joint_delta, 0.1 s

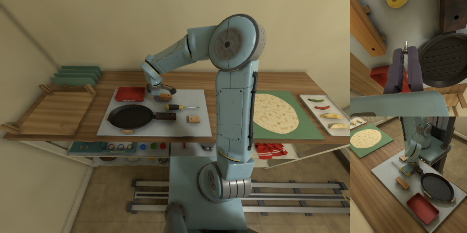R joints -6 31 42 104 -42 63 -44, 451 286 104, 0 1 -100, -100 6 0, 8. Torso joints 474. Camera 11 185 589, 55 0 -83, 1 -100 0

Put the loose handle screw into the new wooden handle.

R457506435461529515685493
